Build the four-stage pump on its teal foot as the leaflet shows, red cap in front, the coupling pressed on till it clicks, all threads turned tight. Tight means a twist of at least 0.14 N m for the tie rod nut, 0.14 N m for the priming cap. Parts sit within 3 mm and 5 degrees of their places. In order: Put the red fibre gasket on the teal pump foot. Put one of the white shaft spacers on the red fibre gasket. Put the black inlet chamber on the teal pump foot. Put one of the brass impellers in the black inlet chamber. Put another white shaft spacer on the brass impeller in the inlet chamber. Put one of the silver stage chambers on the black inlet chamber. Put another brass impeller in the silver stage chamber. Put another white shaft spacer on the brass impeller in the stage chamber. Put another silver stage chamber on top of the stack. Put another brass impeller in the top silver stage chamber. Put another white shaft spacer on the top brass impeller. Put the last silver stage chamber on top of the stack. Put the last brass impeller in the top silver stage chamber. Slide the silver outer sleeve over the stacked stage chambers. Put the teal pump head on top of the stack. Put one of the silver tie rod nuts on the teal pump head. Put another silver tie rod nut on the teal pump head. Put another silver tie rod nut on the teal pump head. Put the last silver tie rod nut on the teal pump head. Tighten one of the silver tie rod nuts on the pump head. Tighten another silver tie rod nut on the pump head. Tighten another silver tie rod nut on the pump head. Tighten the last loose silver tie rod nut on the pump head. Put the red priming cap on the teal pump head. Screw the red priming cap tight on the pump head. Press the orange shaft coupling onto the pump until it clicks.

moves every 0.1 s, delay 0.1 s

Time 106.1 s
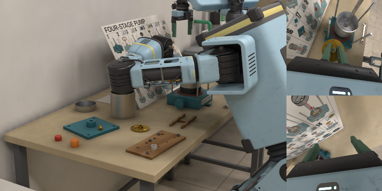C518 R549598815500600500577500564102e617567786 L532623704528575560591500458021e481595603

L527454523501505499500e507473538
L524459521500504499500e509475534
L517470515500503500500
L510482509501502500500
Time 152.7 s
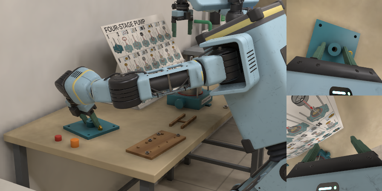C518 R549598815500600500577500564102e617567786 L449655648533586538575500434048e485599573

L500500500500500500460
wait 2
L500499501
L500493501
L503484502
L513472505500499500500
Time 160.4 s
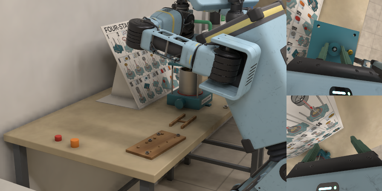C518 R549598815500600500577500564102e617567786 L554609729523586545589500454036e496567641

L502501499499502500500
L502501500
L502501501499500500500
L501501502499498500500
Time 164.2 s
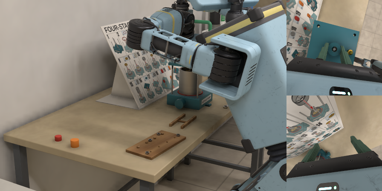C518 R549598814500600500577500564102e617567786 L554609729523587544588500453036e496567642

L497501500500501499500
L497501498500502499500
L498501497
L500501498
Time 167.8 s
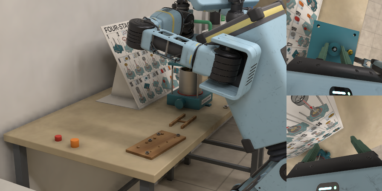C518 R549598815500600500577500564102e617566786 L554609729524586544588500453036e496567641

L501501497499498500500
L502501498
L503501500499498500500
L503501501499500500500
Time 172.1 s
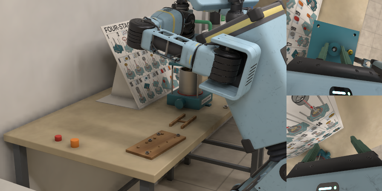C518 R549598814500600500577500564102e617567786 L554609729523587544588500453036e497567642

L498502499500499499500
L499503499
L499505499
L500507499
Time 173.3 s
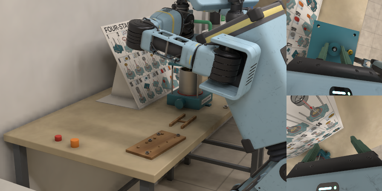C518 R549598815500600500577500564102e617567786 L554609729524586545588500453036e496567641

L500494499500502500500
L500494499501503499500
L500496500501503500500
hold
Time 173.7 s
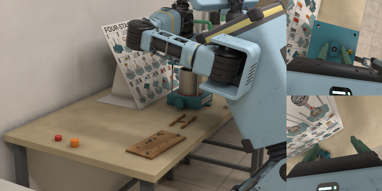C518 R549598815500600500577500564102e617567786 L554608728526586544586500450036e496568641

L500498500
L500500499
L500502499
L500503500
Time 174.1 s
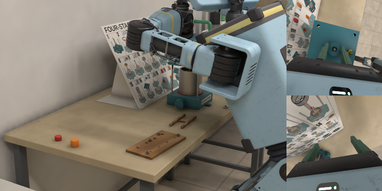C518 R549598815500600500577500564102e617567786 L554609729525586543586500449036e496568641

L500502500
L500501499
hold
hold
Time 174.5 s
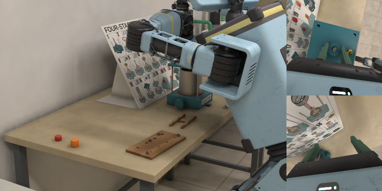C518 R549598815500600500577500564102e617567786 L554611729525586544586500449036e496569641

hold
L500501499
L500504499
L500507499
L500507500
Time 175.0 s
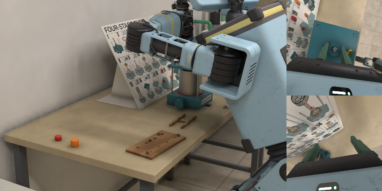C518 R549598815500600500577500564102e617567786 L554612729525586544586500449036e495570641

L500506500e500500500
L500504499
L500501499
hold
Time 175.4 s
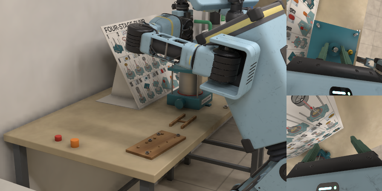C518 R549598815500600500577500564102e617567786 L554616729526586544586500449036e495571641

hold
L500502500500500500516
hold
hold
hold
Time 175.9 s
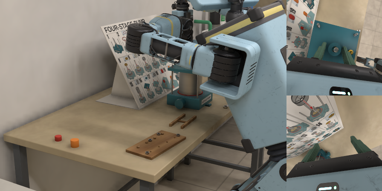C518 R549598814500600500577500564102e617567786 L554616729525586544586500449052e495571642

L500498498
L497491494
L493480489
L488470482500499500500
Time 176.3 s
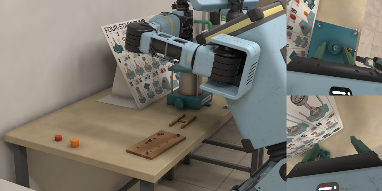C518 R549598815500600500577500564102e617567786 L553614728526586543586500449052e495570640

L480471474498498501500
L470483466495496502500
L462493459493493503500
L456497454492492504500e486491455
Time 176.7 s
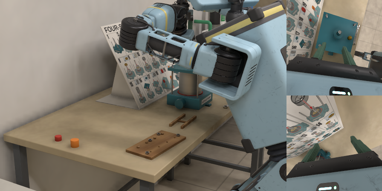C518 R549598815500600500577500564102e617567786 L543603714521589541588500453052e490564629

L454497451491491504500e489490453
L453497450490491504500e491494453
L453498449489491504500e494496454
L453499449489491503500e497498456
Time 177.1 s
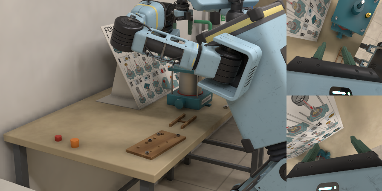C518 R549598814500600500577500564102e617566786 L522601693511594531594500466052e485561608

L453498450490491503500e499500456
L454497450490491503500e501501458
L454497449489491502500e503502460
L453498449489491502500e505502463
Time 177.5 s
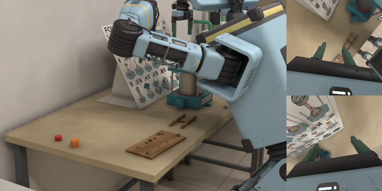C518 R549598814500600500577500564102e617566786 L502600670504598518598500479052e484561588

L455498451490492502500e506502469
L458497454490492501500
L465498462491493501500
L476499475494495501500
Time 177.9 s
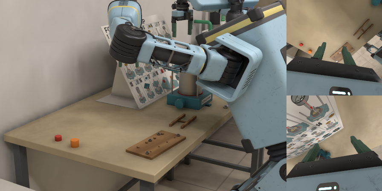C518 R549598814500600500577500564102e617567786 L483598649501600504600499491052e487563573

L487500486
hold
L499500499
L500500500499500500500
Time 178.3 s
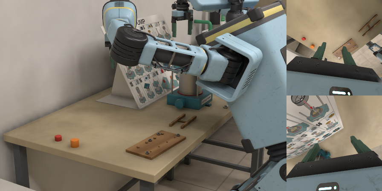C518 R549598815500600500577500564102e617567786 L479598644500600501600500494052e488564570

hold
hold
B499499500
B497496500
B494491500
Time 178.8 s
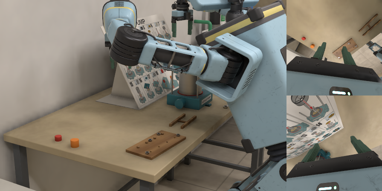C518 R549598815500600500577500564102e617567786 L479598644500600500600500494052e488563570

B491486500
B488482500
L501499501 B485479501
B482475501
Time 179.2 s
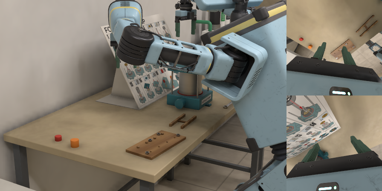C518 R554598817500600500577500564102e623567789 L483598646500600500600500494052e494563573

B480471501
B478469500
B476467500
B475465501
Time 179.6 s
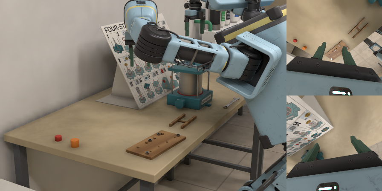C518 R566598823500600500577500564102e637567795 L496598652500600500600500495052e508563579

B475464501
B475464501
B475463500
B475464500
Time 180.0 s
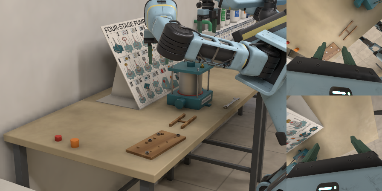C518 R586598832500600500577500564102e654567804 L516598661500600500600500495052e525563587

B476465501
B477467501
B478470501
B480473500
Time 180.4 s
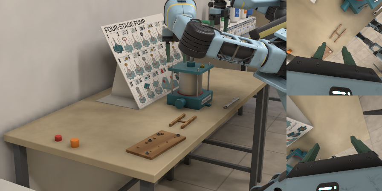C518 R603598840500600500576500564102e671567812 L534598669500600500600500495052e543563595

B483476500
B486479500
B488483501
B491487501
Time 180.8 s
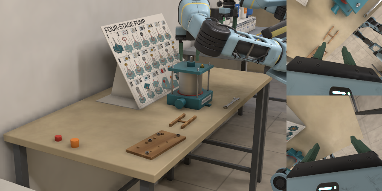C518 R614598845500600500576500564102e683567818 L545598674500600500600500495052e555563601

B494492500
B498496500
hold
hold
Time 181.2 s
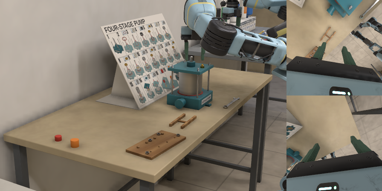C518 R619598848500600500576500565102e687567820 L550598677500600500600500495052e560563603

hold
hold
hold
hold
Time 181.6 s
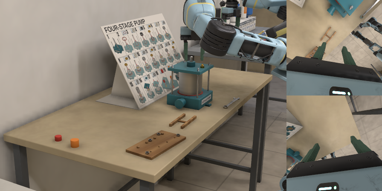C518 R619598848500600500576500565102e687567820 L550598677500600500600500495052e559563603

L496504495500500500468
L492509488
L485516477
L478523468
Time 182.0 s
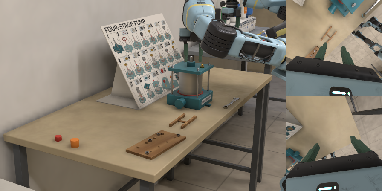C518 R619598848500600500576500565102e687567820 L548600674500600500600500495038e560565600

L473528461
L471530457
L470531456500499500500e514515472
L470531457e514513475
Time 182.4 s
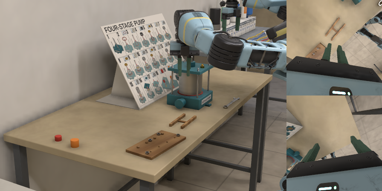C518 R619598848500600500576500565102e687567820 L537612658501600500600499495020e564573587

L470531457e513513478
L470531456e512512482
L470531456e510509486
L470531457
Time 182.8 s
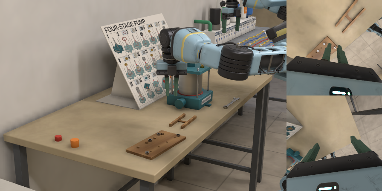C518 R619598848500600500576500565102e687567820 L523626638501600500600499496020e570579578

L469531457500499501500
L470531458
L475530463
L481528472
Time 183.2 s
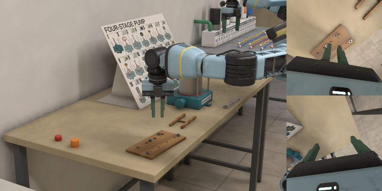C518 R619598848500600500576500565102e687567820 L510640619501600500600499497020e573583574

L488523485
L495517495
L499509500
hold
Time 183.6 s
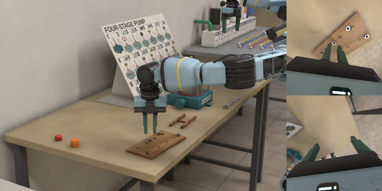C518 R619598848500600500576500565102e687567820 L504650611500600501600500497020e572585575

hold
hold
hold
L500505500499499500500
L500511500
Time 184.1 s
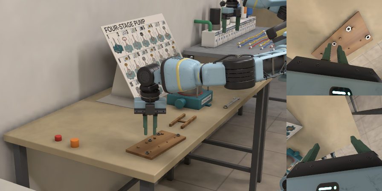C518 R619598848500600500576500565102e687567820 L504651611500600500600500497020e572586575

L500515500
L500516499
L500513500
L500508500500500500480
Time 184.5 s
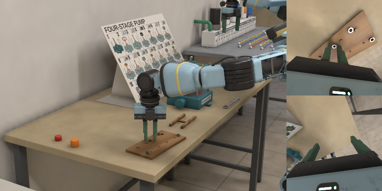C518 R619598848500600500576500565102e687567820 L504657611500600500600500498020e572587576

L501506500
hold
hold
L500505500
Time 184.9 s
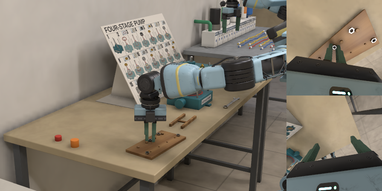C518 R619598848500600500576500565102e687567820 L504657611500600500600500498012e572587576

L500499500
L500489501
L500472501500498500500
L504462502500497500500
L514465508500496500500
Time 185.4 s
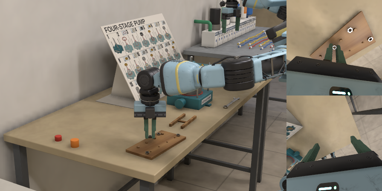C518 R619598848500600500576500565102e687567820 L504652611500600500600500499012e572586575

L525474516500495500500
L538481524500495500500
L547484530500494499500
L551484533500494499500
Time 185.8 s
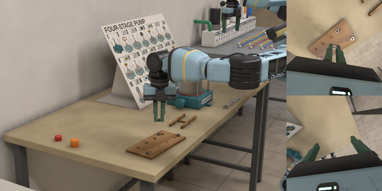C518 R619598848500600500576500565102e687567820 L515639618499600499600501506012e577584570

L552485533500494499500e506495493
L552485534501493499500e502495497
L551484535501493499500e498496502
L549484537500493499500e490495509
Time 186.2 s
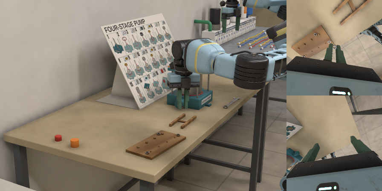C518 R619598848500600500576500565102e687566820 L538632632499600500599501516012e580582568

L546483541500493499500e482491517
L542484545500493499500e476488527
L537483549500493499500e472484537
L532483553501493499500e470480546
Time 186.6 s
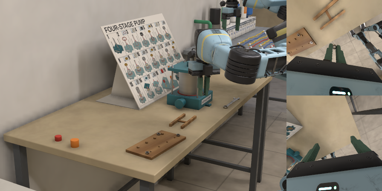C518 R619598848500600500576500565102e687566820 L558625650499600499596501526012e573579575

L527483555501493500500
L521483557500493500500
L515483560500493500500
L510484561501494500500e486480564
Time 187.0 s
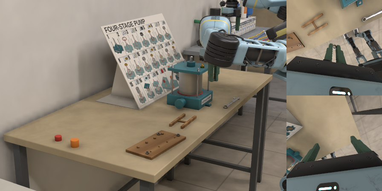C518 R619598848500600500576500565102e687567820 L569618670499600499594501535012e560570598

L506485561501494500500e492482561
L503485561501494500500e497485560
L502485561501494500500e502487559
L501485561500493500500e507488558
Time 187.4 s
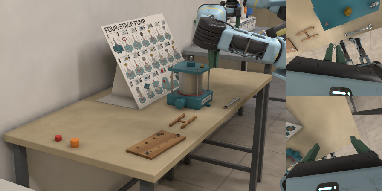C518 R619598848500600500576500565102e687567820 L573610701500600499589500546012e555562626

L501485559500494500500
L501488551501495501500
L501493540501496501500
L499502525501497501500
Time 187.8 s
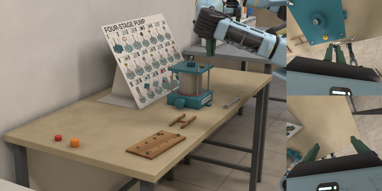C518 R619598848500600500576500565102e687567820 L574604726500600499584500554012e560558651

L498510512
L499509504
hold
hold
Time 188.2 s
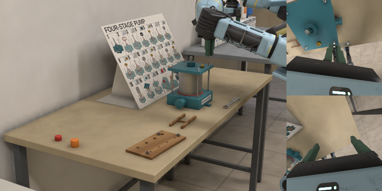C518 R619598848500600500576500565102e687567820 L574606733500600499583501556012e561559658

hold
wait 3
L499500499
hold
hold
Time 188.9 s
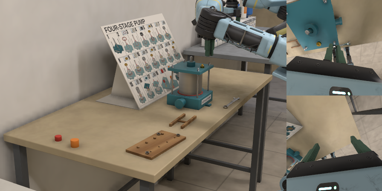C518 R619598848500600500576500565102e687567820 L574606733500600500583501556012e561559657

hold
L500506499
L501512498500500499500
L501515499
L501515499
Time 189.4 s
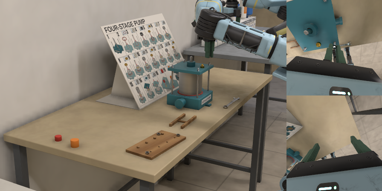C518 R619598848500600500576500565102e687567820 L574609733500600500583500556012e561560657

L501512499
L502508498
L501505499
L500505499500500500500
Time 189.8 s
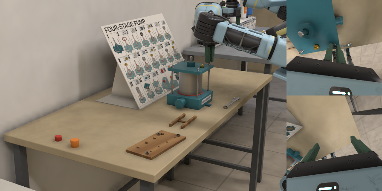C518 R619598848500600500576500565102e687567820 L574613732500600500583500556012e560563656

hold
hold
hold
L500503499
L500505499500500500510
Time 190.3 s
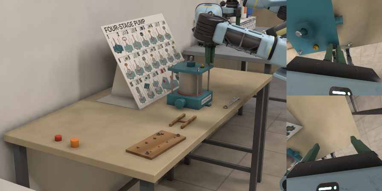C518 R619598848500600500576500565102e687567820 L575615732500600500583499556012e559563656

L500504499500500500508
hold
L500500500
L500499500
